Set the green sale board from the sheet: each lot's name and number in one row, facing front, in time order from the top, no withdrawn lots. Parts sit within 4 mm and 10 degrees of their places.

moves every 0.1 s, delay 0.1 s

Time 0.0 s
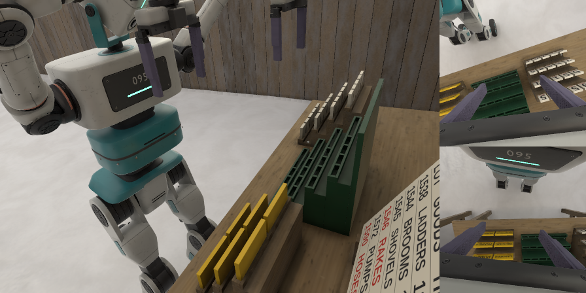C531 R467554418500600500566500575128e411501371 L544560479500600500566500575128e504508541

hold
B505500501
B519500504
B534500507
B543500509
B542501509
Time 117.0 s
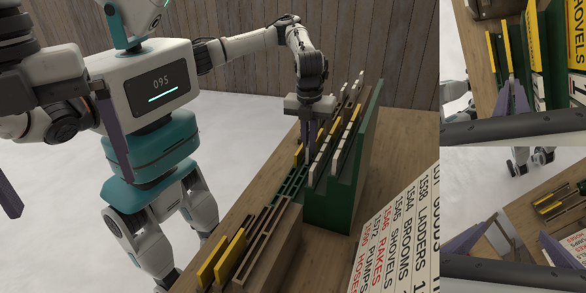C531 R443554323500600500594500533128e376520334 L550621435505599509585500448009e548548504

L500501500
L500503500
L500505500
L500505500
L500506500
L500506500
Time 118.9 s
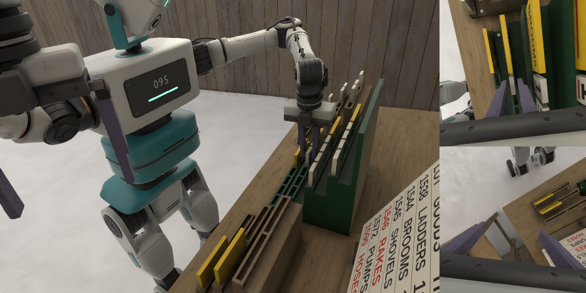C531 R443554323500600500594500533128e376520334 L550626435505599509585500448024e548550503

L503491504
L508485512
L516483525
L524484536e491496537
L529487543e488497540
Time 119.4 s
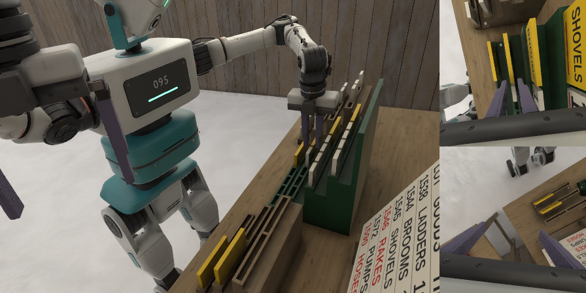C531 R443554323500600500594500533128e376520334 L558618447505599509585500448024e546548514

L531491545
L531493545
L531493546
L531492546
L531492546
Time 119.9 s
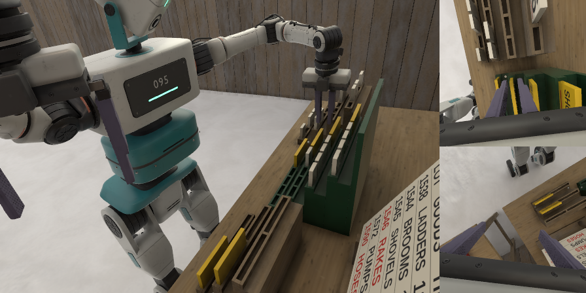C531 R443554323500600500594500533128e376520334 L575614473505600509585500448024e538551532

L531493546
L531493545
L531493545
L531493546
L531494546
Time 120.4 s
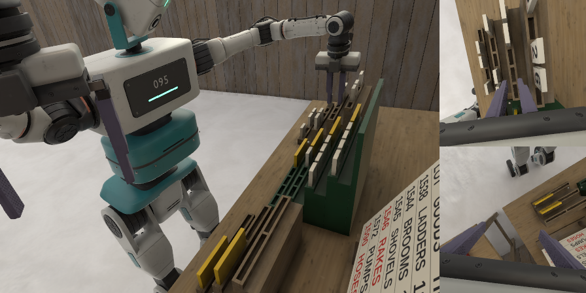C531 R443554323500600500594500533128e376520334 L591610498505600509585500448024e532554541

L529498543
L526503537
L520507528
L512510516
L505510507
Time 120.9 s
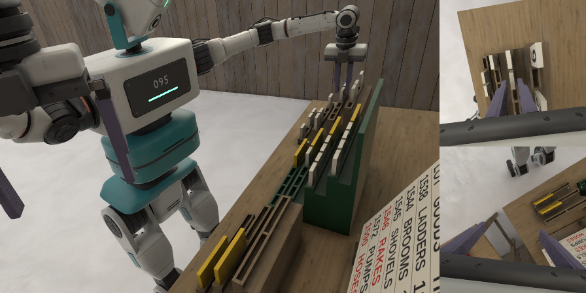C531 R443554323500600500594500533128e376520334 L601612513505600509585500448024e532555541

hold
hold
L500500499
hold
L500500500500500500476
hold
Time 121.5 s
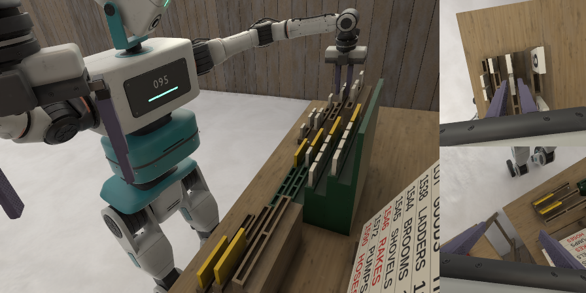C531 R443554323500600500594500533128e376520334 L602614514505599509585500448024e531555542

hold
hold
hold
hold
L500497499
L500490499
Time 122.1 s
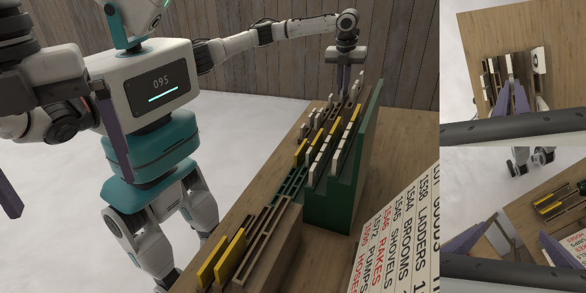C531 R443554323500600500594500533128e376520334 L602613514505599509585500448009e531555542

L500478500e500492497
L500465500
L497460495
L490465486
L483476474
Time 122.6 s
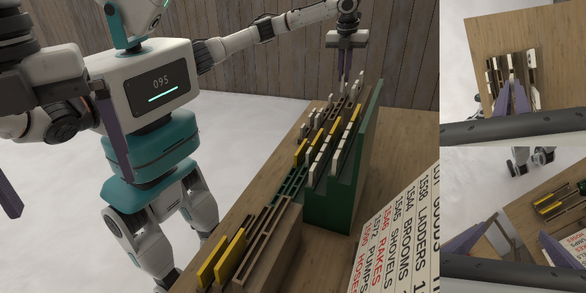C531 R443554323500600500594500533128e376520334 L599595509506599509585500448009e533551540

L475489463
L471499457
L469503455
L469504454
L469505454e508493487
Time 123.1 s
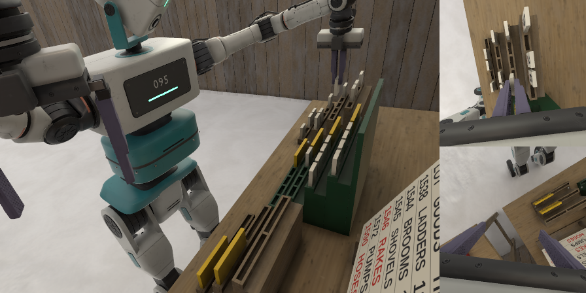C531 R443554323500600500594500533128e376520334 L585594488506599510585500448009e535550537

L469505454e508491486
L469504454
L470504454
L470504454
L469504454
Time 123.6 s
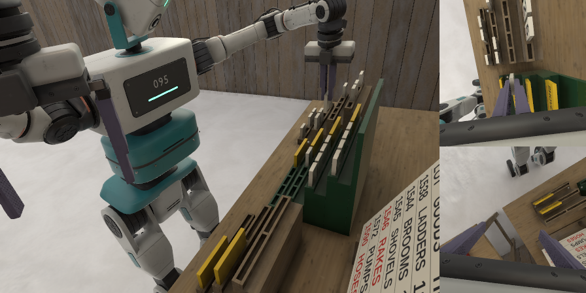C531 R443554323500600500594500533128e376520334 L567597460506599510585500448009e541545526

L469504455e511489468
L470504455e510489466
L470504455e509491463
L470506455e507491461
L470507455
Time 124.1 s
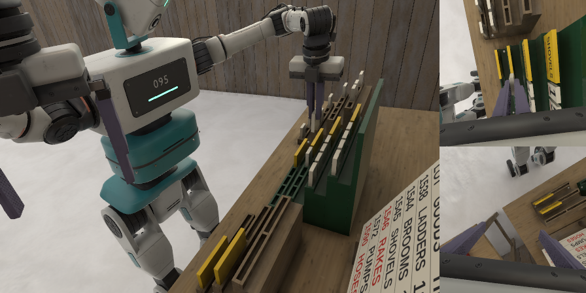C531 R443555323500600500594500533128e376520334 L550600435506599510585500448009e546540506

L474514461
L481527472
L490537484
L496539494
L499534499
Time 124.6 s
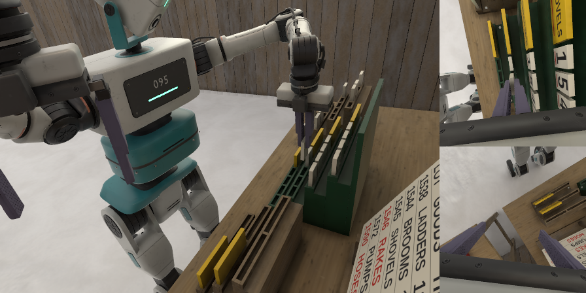C531 R443554323500600500594500533128e376520334 L543616424505599509585500448009e548544493

L500524500
L501513500
L501505501e500500501
Le500498501
L500500500
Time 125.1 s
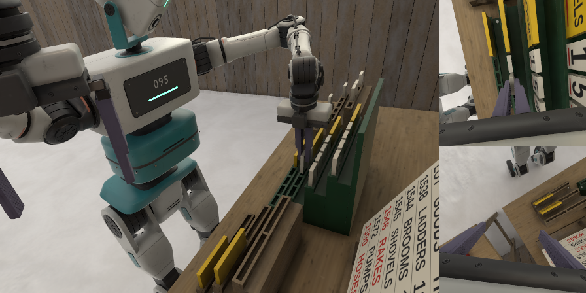C531 R443554323500600500594500533128e376520334 L543621425505599509585500448009e549547493

hold
hold
L500501499
L500503499
L500505500
L500505500
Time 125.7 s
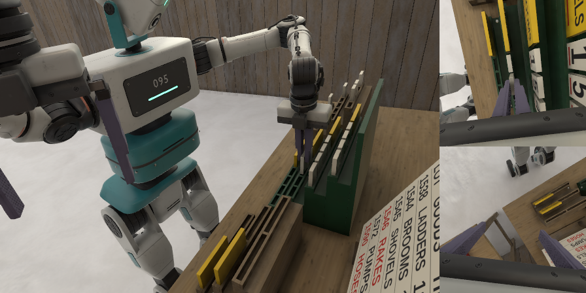C531 R443555323500600500594500533128e376520333 L543623424505599509585500448009e549548492

L500505500
L500506500
L500506500
L500506500
L500504500
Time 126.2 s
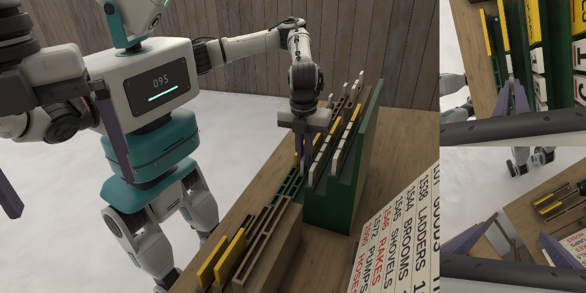C531 R443554323500600500594500533128e376520333 L543625424505599509585500448009e549549492

L500502500
hold
hold
L500500500500500500515
hold
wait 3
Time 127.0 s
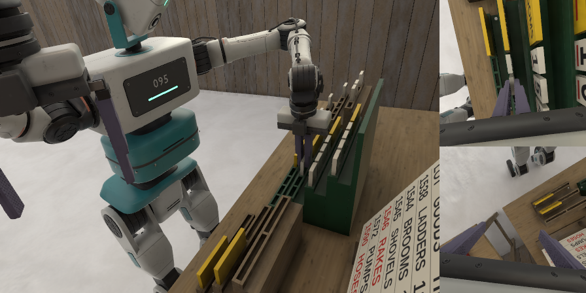C531 R443554323500600500594500533128e376520333 L543626424505599509585500448023e549549492

hold
L500497501
L501490502
L505483510
L511478522
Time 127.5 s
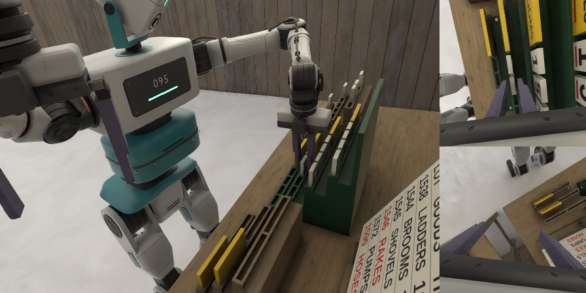C531 R443555323500600500594500533128e376520333 L544622426506599509585500448024e549548495

L517480533e496493536
L522486541e493495542
L524492546
L524495547
L524498547
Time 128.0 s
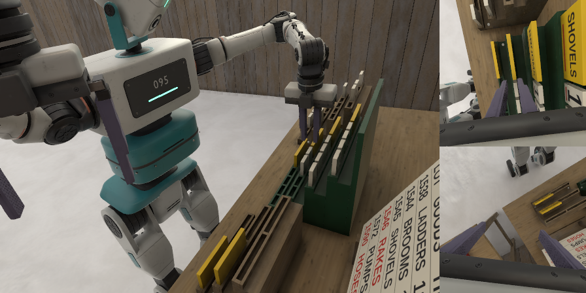C531 R443554323500600500594500533128e376520334 L554615446505599508585500448024e544548518

L524499547
L524500547
L525500547
L525500547
L525500547
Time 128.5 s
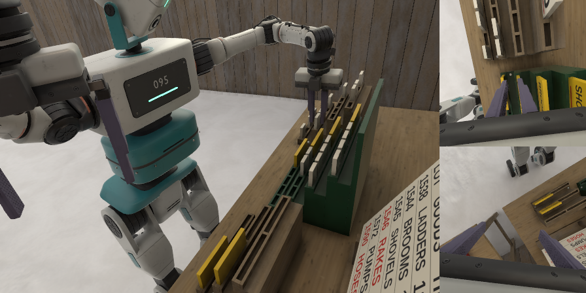C531 R443554323500600500594500533128e376520334 L567615472505600508585500448024e535553537

L524500547
L524500547
L524500547
L525500547
L525501546
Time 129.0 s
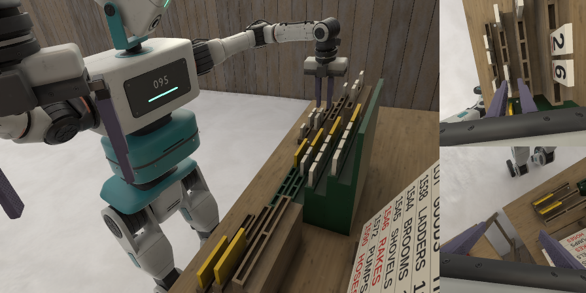C531 R443554323500600500594500533128e376520334 L580615498505600509585500448024e526557548

L524502546
L524505546
L524509546
L521514540
L516519531
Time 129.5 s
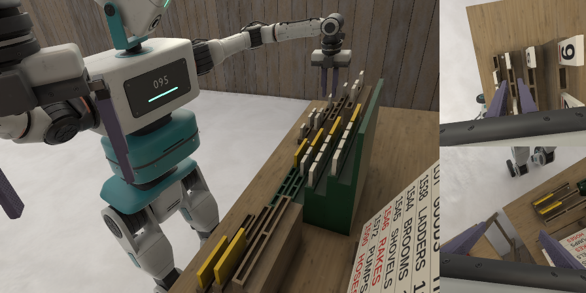C531 R443554323500600500594500533128e376520334 L593618523505600509585500448024e523558551

L511520520
L506516509
L502511503
hold
hold
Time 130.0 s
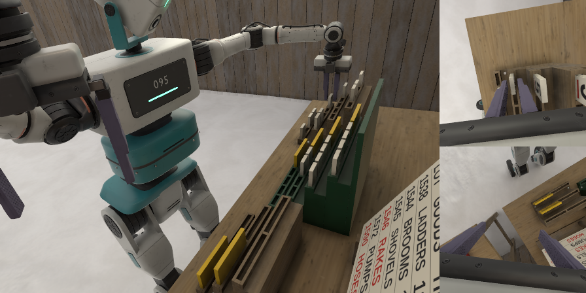C531 R443554323500600500594500533128e376520334 L597626531505599509585500448024e523558551

hold
L500500500500500500476
hold
hold
hold
hold
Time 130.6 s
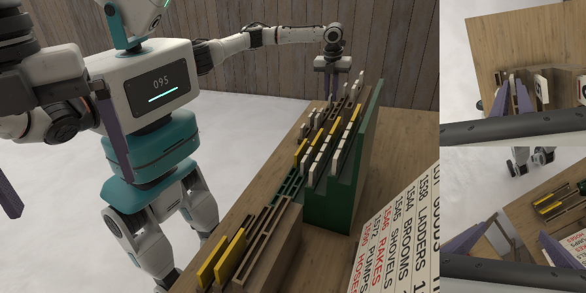C531 R443554323500600500594500533128e376520334 L597626531505599509585500448009e523558551

hold
L500496500
L500489499
L500477499
L500464500
L497459493
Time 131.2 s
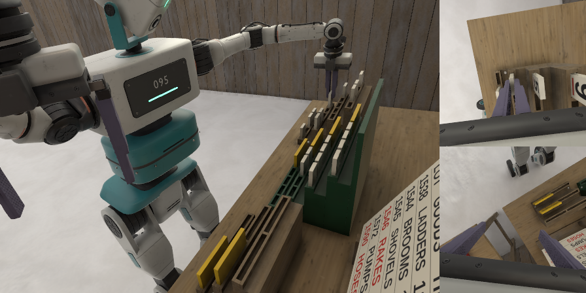C531 R443554323500600500594500533128e376520334 L597619531505599509585500448009e523558550

L491463482
L484474470
L478486460
L475494454
L474497451
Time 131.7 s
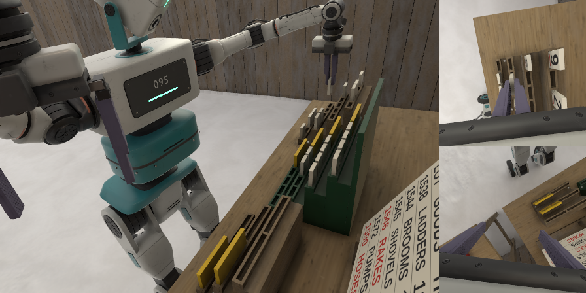C531 R443554323500600500594500533128e376520334 L589604516506599510585500448009e525557549

L474499450
L474499451
L474499451
L474498451
L474498452e516492479
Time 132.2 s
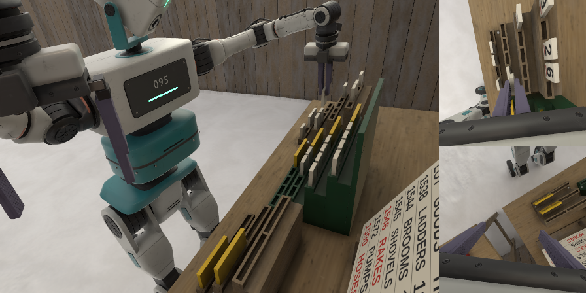C531 R443554323500600500594500533128e376520334 L574603486506599510585500448009e531555542

L474498452e517491476
L475498451e518490472
L475498451e518491469
L475498452e517491466
L474498452e516491463
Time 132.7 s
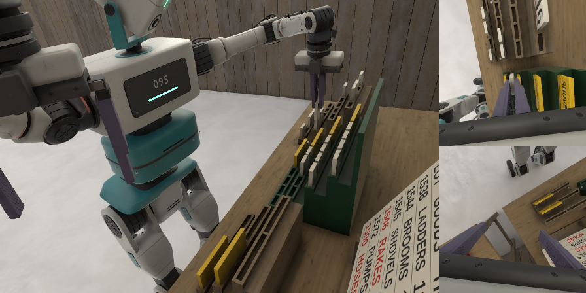C531 R443555323500600500594500533128e376520334 L560602460506599510585500448009e541550526

L474498452
L475498452
L475498451
L474498451
L474500452e503491452
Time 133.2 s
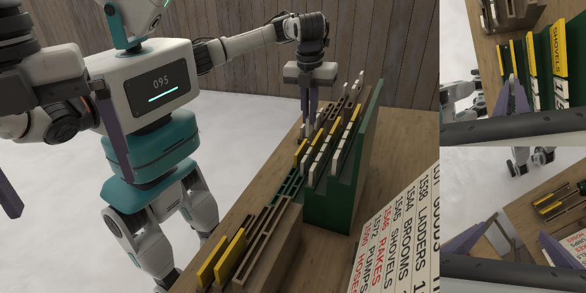C531 R443554323500600500594500533128e376520334 L547601433505599510585500448009e548546501

L475502453
L479511460
L486525472
L493535485
L497538494
